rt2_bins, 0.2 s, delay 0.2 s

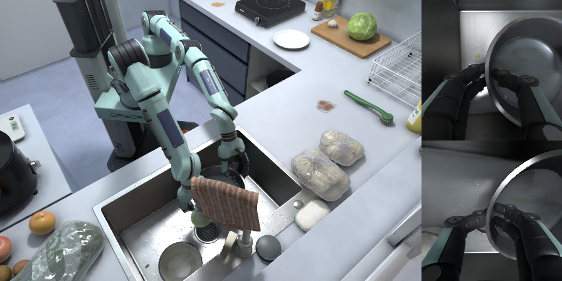R 426 -638 728, 6 6 -100, 68 73 8, 0, tips 0 -10 176, 15 12 177, -15 11 177. L 568 -491 734, 25 -38 -89, -71 -70 9, 0, tips 0 9 175, 15 -10 178, -15 -8 177. Camera 585 -1156 1741, -12 64 -76, 99 15 -2

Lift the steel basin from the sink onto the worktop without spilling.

0 128 127 134 127 129 128 255 128 128 128 128 128 128 128 128 128 128 127 134 128 128 128 255 128 128 128 128 128 128 128 128 128
